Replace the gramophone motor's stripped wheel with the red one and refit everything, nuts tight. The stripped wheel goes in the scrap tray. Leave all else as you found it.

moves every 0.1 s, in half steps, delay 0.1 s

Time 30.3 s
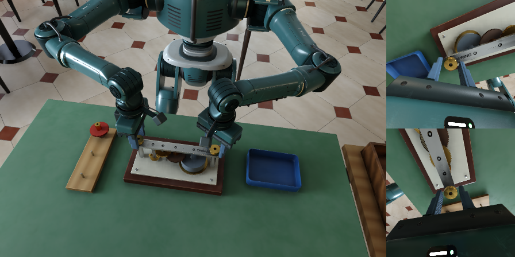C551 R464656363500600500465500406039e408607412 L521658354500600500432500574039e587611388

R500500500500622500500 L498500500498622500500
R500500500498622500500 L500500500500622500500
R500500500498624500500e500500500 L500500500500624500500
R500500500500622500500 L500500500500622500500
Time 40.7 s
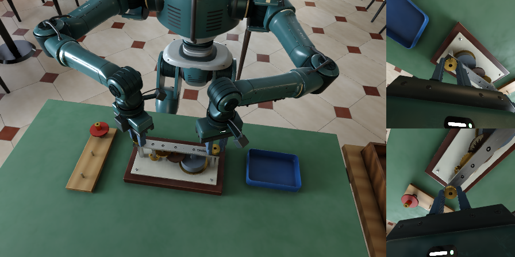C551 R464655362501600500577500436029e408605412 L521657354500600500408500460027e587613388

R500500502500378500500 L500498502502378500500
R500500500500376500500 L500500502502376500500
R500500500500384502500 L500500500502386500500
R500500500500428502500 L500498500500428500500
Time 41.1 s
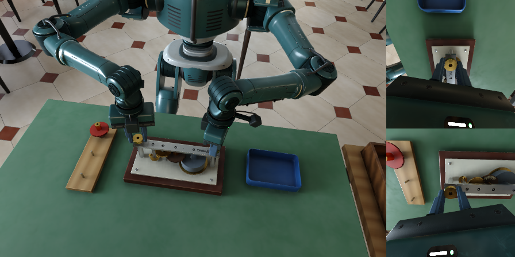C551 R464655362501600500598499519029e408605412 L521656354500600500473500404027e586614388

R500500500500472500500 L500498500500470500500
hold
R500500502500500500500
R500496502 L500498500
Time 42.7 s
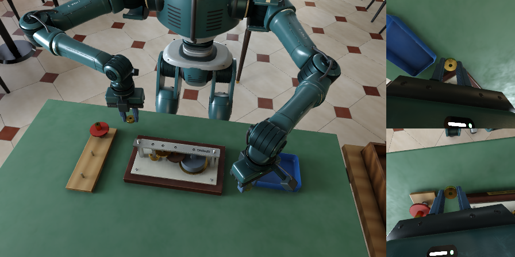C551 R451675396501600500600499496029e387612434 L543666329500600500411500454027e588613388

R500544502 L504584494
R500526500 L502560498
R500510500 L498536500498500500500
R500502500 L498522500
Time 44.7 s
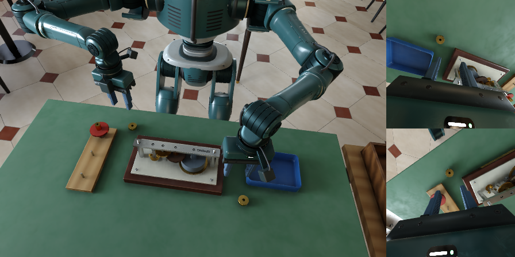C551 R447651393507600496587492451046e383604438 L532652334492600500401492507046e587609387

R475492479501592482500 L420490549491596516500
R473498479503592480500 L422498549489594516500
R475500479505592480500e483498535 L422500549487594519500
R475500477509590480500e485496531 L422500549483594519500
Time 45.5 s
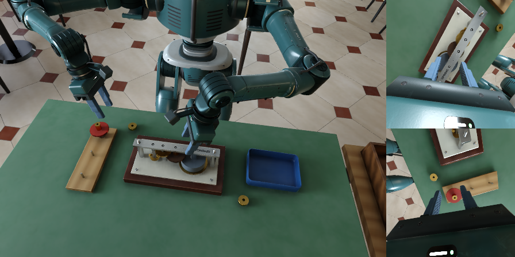C551 R437649384524596485471492405046e378604450 L499649354472596503490494599046e580612386

R488500488508542488500 L471524519490536508500
R496500494504520494500 L488520506
L498508502498504500500
hold
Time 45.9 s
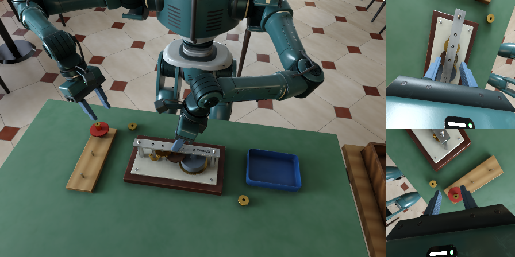C551 R435649382528595483447500415046e377604453 L493653358468595504513500599046e577615386

R500500500500500500500 L500498500500500500500
L500504498
R500500500 L500518498
L500532498
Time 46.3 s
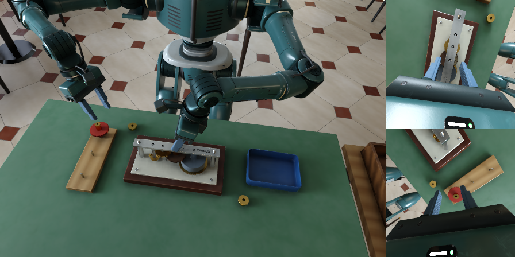C551 R435649382528594483446500416046e377604453 L493653358468595504514500599046e577615386

L500536498
L500530500
L500516500500500502500
hold
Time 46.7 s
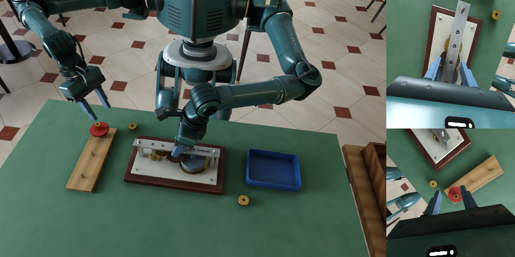C551 R435649382528594483447500415046e377604453 L493660358468595504514500599046e577618386

hold
L500500500
R500500500500500500486 L500500500500500500460
L500500500500500500460
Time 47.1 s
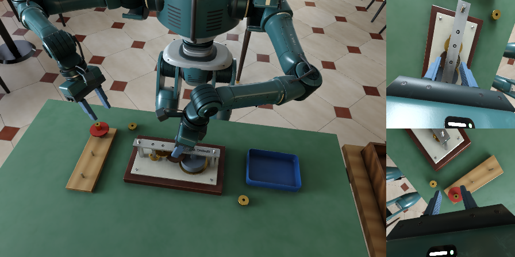C551 R435649383528594483447500415044e377604453 L493660358468595504514500599046e578619387

L500500500500500500460
L500500500500500500464
hold
hold
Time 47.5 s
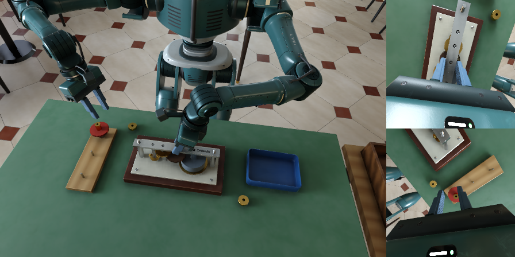C551 R435649383528594483447500415032e377604453 L493660358468595504514500599025e578619387

L500498500
L500486500
R502500500 L500470500
R516500493 L500456500500500500500
R535500483 L506452508
R561500470 L529460533
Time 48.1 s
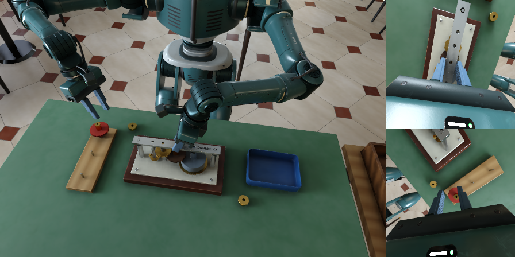C551 R436649382528594483447500415032e377604452 L493655358468595504514500599025e578616386

R584500461e537498418 L552470560
R598500454 L571484581
R604498450 L580498591
R604498452 L578520589
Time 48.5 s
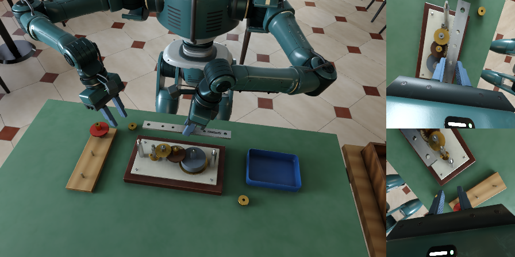C551 R452649374528595483447500415032e385605436 L502649369468595504513500599025e589616389

R602500452 L569544583
R598506452 L557572568
R586512456 L540594548
R557522474 L525604531
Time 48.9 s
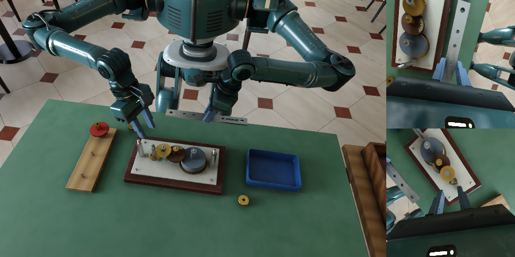C551 R474649364527595483447501415032e400605418 L517658386468595504513500599025e606620399

R526528489498500500500 L513600517e517532529
R506522496 L506580510
L502558504
L502536500
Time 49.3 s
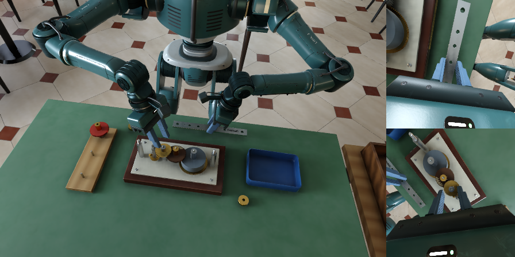C551 R481654360527595483447500415032e406607413 L520679391468595505514500599025e611627405

R500498502 L500520500
L500508500
hold
hold
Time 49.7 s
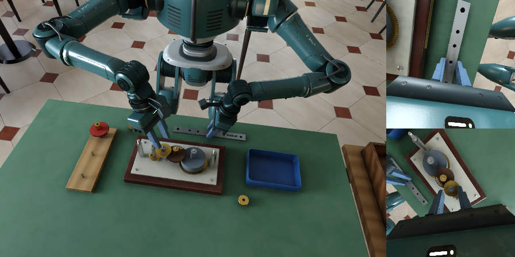C551 R482654360527595483447500415032e406607414 L521684391468595505514500599025e611630406

R500520498
R500538498
R500544500502498500500
R500534500
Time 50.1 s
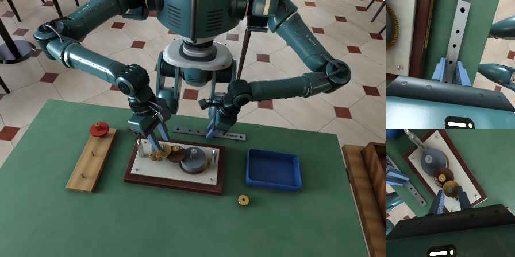C551 R482658360527595483447500415032e406609414 L521684391468595505514500599025e611630406

R500522500
hold
hold
hold
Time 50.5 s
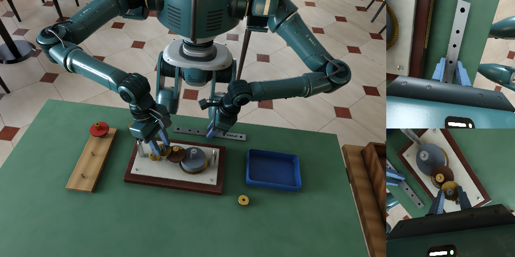C551 R481663360527595484447501415032e407611414 L521684391468595505514500599025e611630406

hold
R500498500500500500468 L500500500500500500518
hold
hold
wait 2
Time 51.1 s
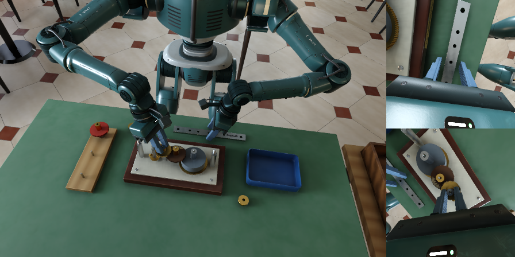C551 R481662360527595484447501415014e407611414 L521684391468595505514500599043e611630406

hold
R500498500 L500498500
R500482500 L500482500
R500462500 L498458500
R500444500 L496428496500498500500
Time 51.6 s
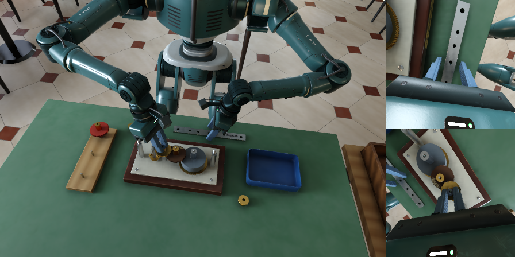C551 R481661360527595484447501415014e407611414 L521683391468595505514500599043e611629406

R500436500 L494404492500494498500
R500434500 L483394481500488498500
R496436498500502500500 L471396467500482498500
R478438493500508502500 L454414446500470498500
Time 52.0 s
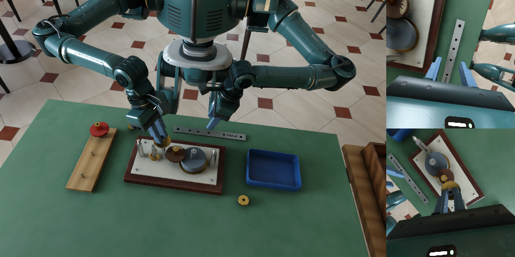C551 R482649360528595483447500415014e407605413 L519664388468595503509500600043e609623401

R451442488500516502500 L437434428500460496500
R419464481500524502500 L427464419502452498500
R391488476502532502500 L422486413500450500500
R379500473502538502500 L424504413498450500500
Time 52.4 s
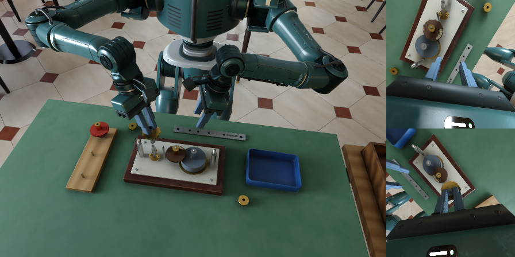C551 R472637358525595481439500421014e403600416 L507650375470595495482499598043e594617391

R379500473500538502500 L431514421498454502500
R377500473498538500500 L454528446498470502500
R379502473498536500500 L479534473498486502500
R385514475498536500500 L496526492
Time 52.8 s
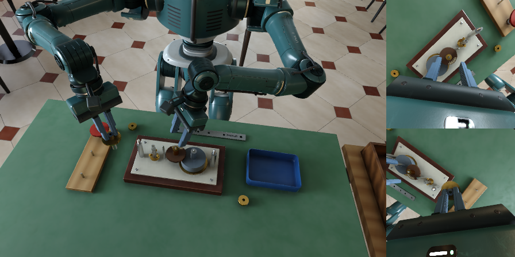C551 R446637352518595475419500441014e393600425 L493652359473595486453500588043e578616386

R393532476498534500500e475506531
R415560481498526500500 L500502500
R441576486498518500500
R472570495
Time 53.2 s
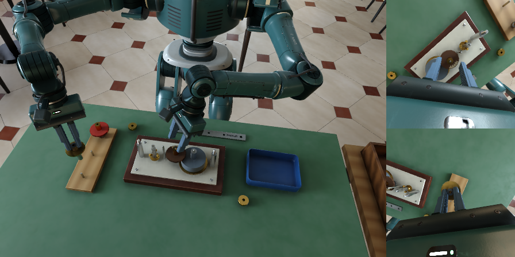C551 R424644347513595471408500461014e388602431 L492656358473595485451500587043e578618386

R490552498
R498526500
hold
R500500500500502500500
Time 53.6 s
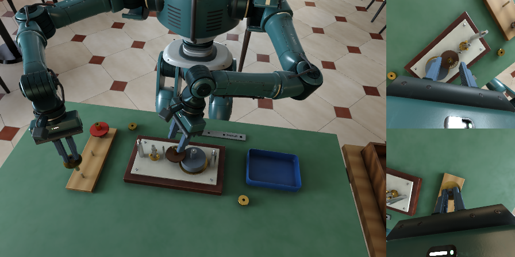C551 R420656346511595470407500465014e387606432 L492656358473595485452500587043e578618386

hold
R502498500500500500500
hold
hold
hold
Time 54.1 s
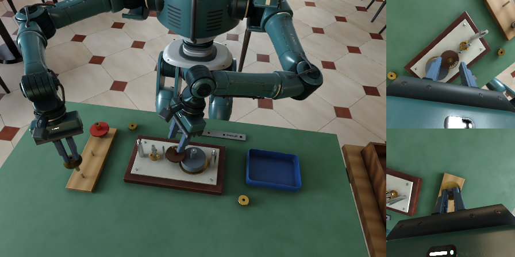C551 R420656346511595470406500465014e387607432 L492656358473595485452500588043e578618386

R502498502
hold
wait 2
R502512496 L500522500500498500488
R504524494 L500544500
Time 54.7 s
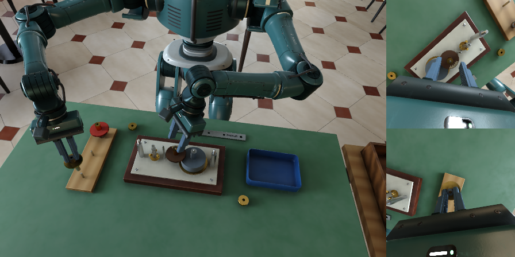C551 R421656346511595470406500465014e387606432 L492656358473595485452500588043e578618386

R504526496 L500550500
R502518498 L500540500
R500514502 L500522500
R500512500
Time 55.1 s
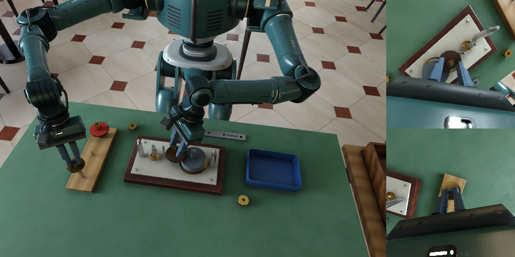C551 R421660345511595470406500465014e388608432 L492664358473595485451500587031e578622388

hold
hold
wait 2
R500500502
R500490502
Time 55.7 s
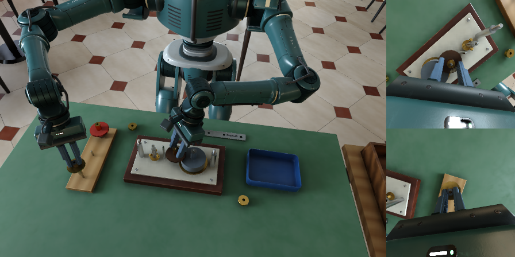C551 R421660345511595469406500465014e388608432 L493665358473595485451500587031e578623388

R498486500 L500500500
hold
R500496500
hold
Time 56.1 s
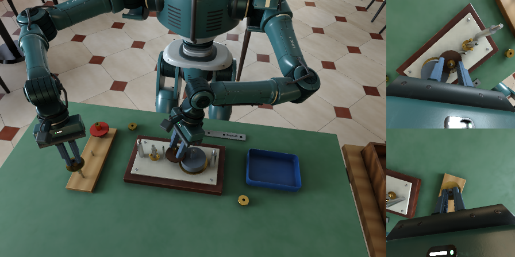C551 R421659345511595470406500465014e388608432 L493665358473595485451500587031e578623388

R500500500
R500506500
R500514500
R500516500
R500512500
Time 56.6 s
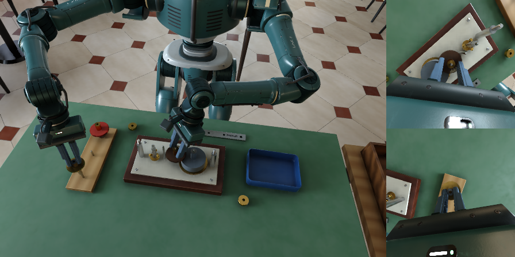C551 R421660345511595470406500465014e388608432 L493665358473595485451500587031e578622388

R500506498
hold
hold
hold
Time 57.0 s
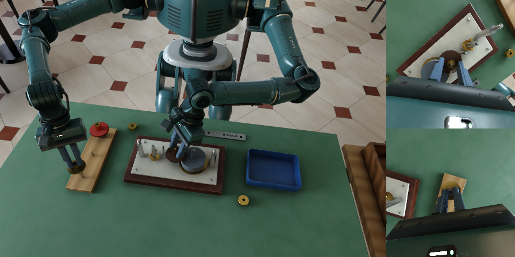C551 R421662345511595470406500465014e388609431 L493665358473595485451500587031e578623388

R500514500
R500526500
R500528502
R502518502
R502508500
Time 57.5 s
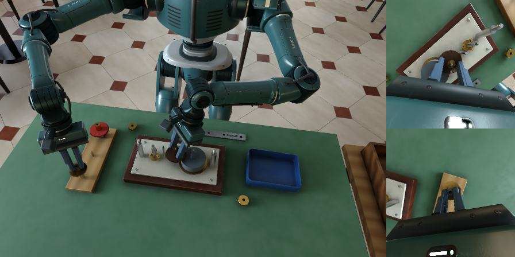C551 R421666345511595470406500465014e388611432 L492665358473595485451500587031e578623388

R500504500
hold
hold
R500504500500500500518 L500500500500500500468
hold
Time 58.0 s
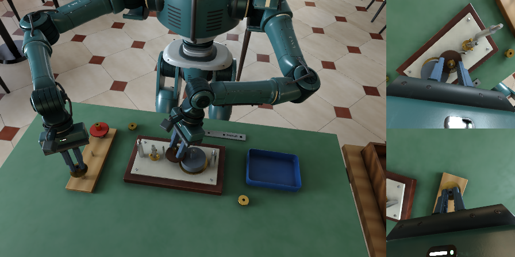C551 R421667345511595470406500465014e388611432 L493665358473595485451500587031e578622388

hold
hold
hold
hold
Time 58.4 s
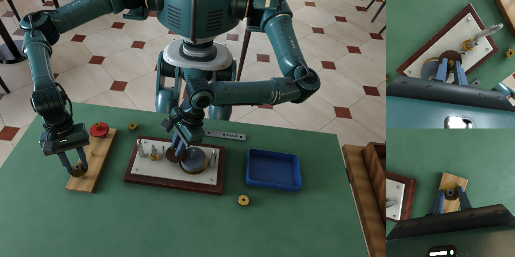C551 R421667345511595470406500465032e388611432 L493665358473595485451500587017e578623388

R500488500 L500490500
R500468500 L500470500
R503454520500504500500 L500450500
R508458554500508500500 L500440500
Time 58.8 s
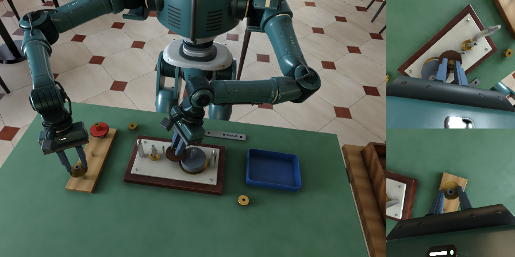C551 R421664345511595470406500465032e388610432 L493663358473595485451500587017e578621387

R514472588500514500500 L500434500
R518486609500518500500e459486574 L500432500
R521496621500520498500e463486578 L512432500500498500500
R519500619502520498500e467490579 L534432497500492498500
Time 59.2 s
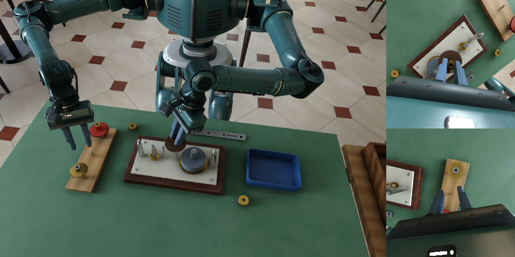C551 R424658361508595468403499474032e381607443 L492649358473595485451500587017e577615386

R516502603502516498500e477492567 L568446493500484498500
R513500576502512500500 L602470492502476498500
R510502544502508500500 L622494491502470498500
R505500518 L628500489502468498500
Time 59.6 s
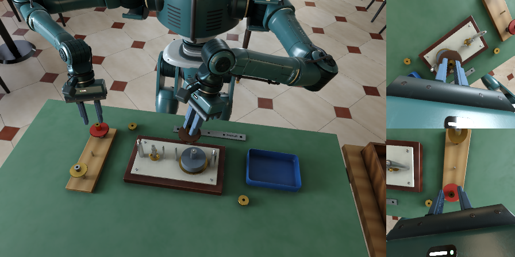C551 R427658383504595468401500486032e376605457 L505639357475595482442500581017e587610387

L628502489500468498500
L628502489500468500500
L626502491500470500500
L626502491500470500500
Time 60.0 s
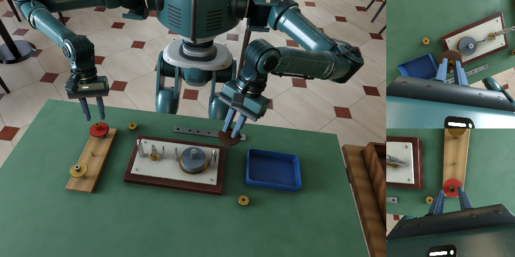C551 R427658385504595468401500487032e375605458 L532639355480595477425500566017e607610397

L622514491500470500500e573490567
L614532489500470500500e567492569
L592558492498476500500
L566580493498484500500
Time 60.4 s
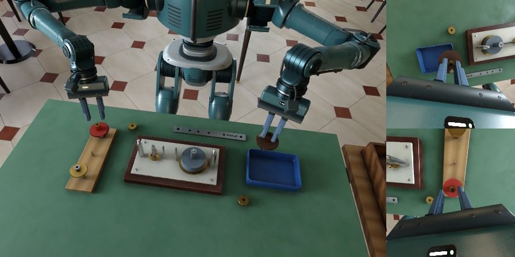C551 R427658385504595468401500487032e375605458 L558642353485595473412500547017e624609412

L538582496500492500500
L518566499500496500500
L504540500
L500518500
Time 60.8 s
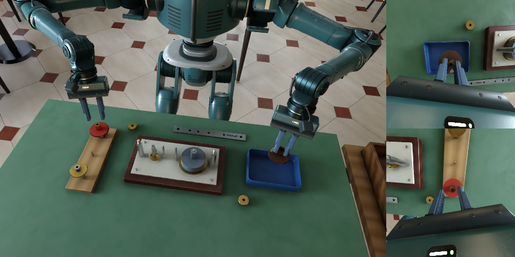C551 R427658385504595468401500487032e375605458 L568658353487595472408500540017e629612419

hold
hold
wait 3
R500502500
hold
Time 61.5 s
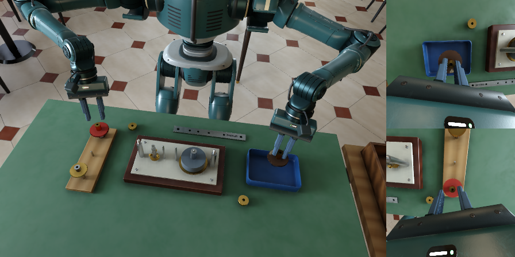C551 R427658385504595468401500487032e375605458 L568660353488595471408500540017e629612420

hold
hold
R496514500 L500518500
R494528500 L500538500
R494538500 L500550500
